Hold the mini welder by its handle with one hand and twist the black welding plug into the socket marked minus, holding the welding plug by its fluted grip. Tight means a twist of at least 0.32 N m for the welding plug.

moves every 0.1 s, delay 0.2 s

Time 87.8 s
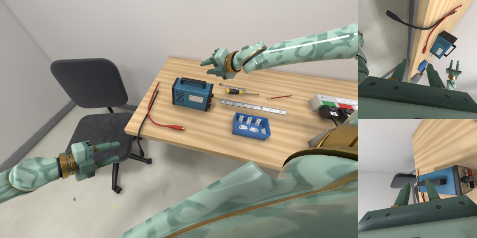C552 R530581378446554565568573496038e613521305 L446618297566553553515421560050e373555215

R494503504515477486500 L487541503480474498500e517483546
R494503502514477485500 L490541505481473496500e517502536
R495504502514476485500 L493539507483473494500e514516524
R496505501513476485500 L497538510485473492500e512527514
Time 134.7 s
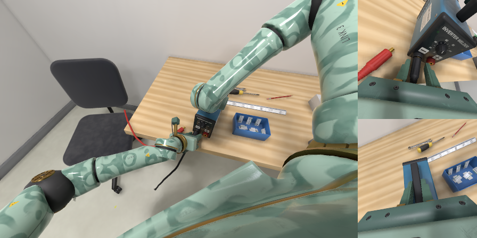C552 R541602349534568565589499454020e573515327 L522633324555559559584466457023e429586259

hold
L501498498500501499500
hold
L501499498503501504500
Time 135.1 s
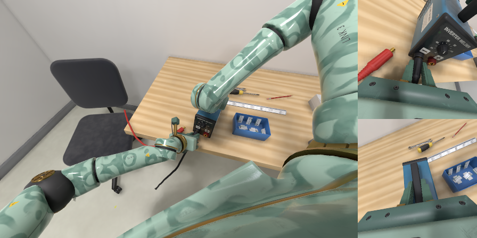C552 R541602349534568565589499454020e574515327 L522633324555559560584466457020e429586259

L501499498506500510500
L500499498508501514500
L500499499508501515500
L500499499508501515500
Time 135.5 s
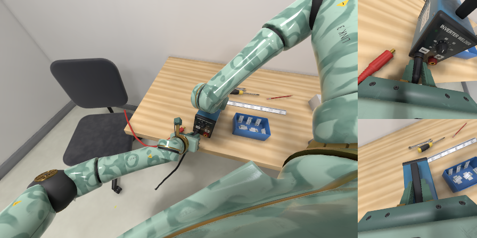C552 R541602349534568565589499455020e574515327 L521634324549561563586477456020e430586259

L500499499508501515500
L500499499506501511500
hold
hold
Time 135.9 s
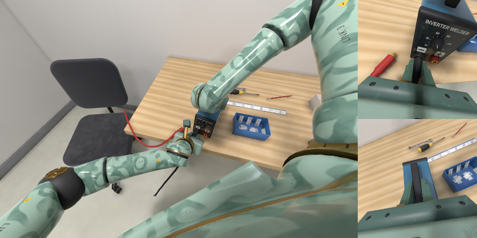C552 R541602349534568565589499455020e574515327 L521633324535562570589501454020e435586260

hold
hold
hold
hold
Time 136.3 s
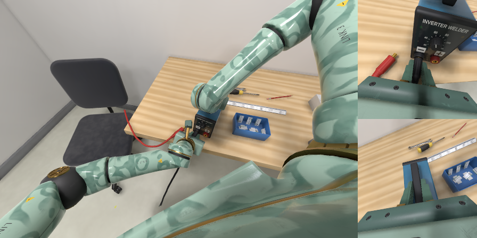C552 R541602349534568565589499454020e574515327 L521633324534562570589503454020e436586261

L500499499501501501500
L500499499504501507500
L499499499507501512500
L499499499508501514500
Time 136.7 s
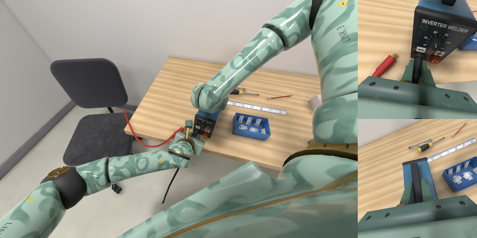C552 R541602349534568565589499454020e574515327 L521633324533562571589505454020e436586261

L499499499508500515500
L499499499508500515500
L499499499508501514500
L499499499505501509500
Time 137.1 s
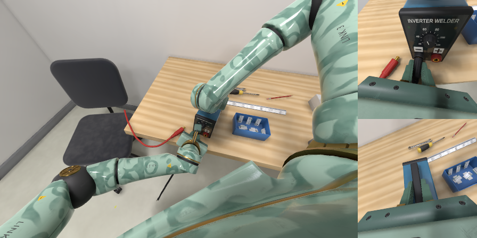C552 R541602349534568565589500454020e574515327 L521633324520560578585529456020e441586261

hold
hold
hold
hold
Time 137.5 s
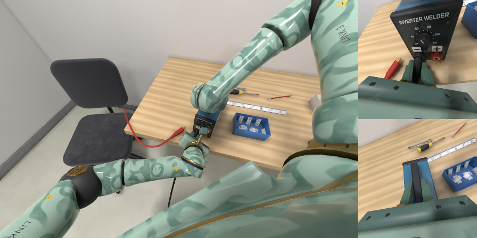C552 R541602349534568565589500454020e573515327 L521633324514557581581540457020e445586261

hold
hold
hold
hold
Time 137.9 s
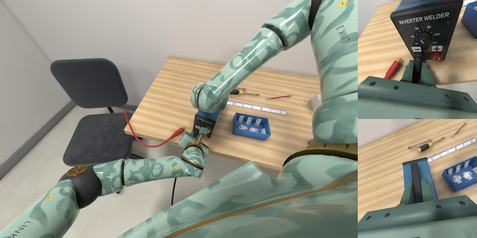C552 R541602349534568565589499454020e573515327 L521633324514557581581540457020e445586261

hold
hold
hold
L500499499503500506500
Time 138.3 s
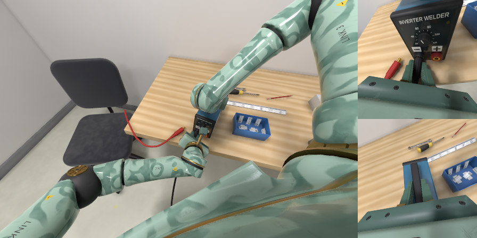C552 R541602349534568565589499454020e573515327 L521633324514557581581540457020e444586261

L499499499506500512500
L499498499508500514500
L499498499507500513500
L499498499507500513500
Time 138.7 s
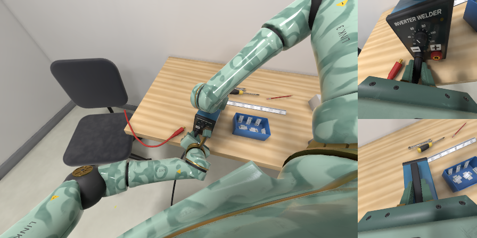C552 R541602349534568565589499454020e573515327 L520633324507552585574554461020e449587261

L499498499507500513500
L499498499505500508500
hold
hold
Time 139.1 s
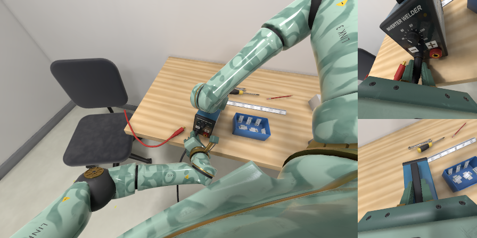C552 R541602349534568565589499454020e573515327 L520633324498545589564569466020e453587260

hold
hold
hold
hold
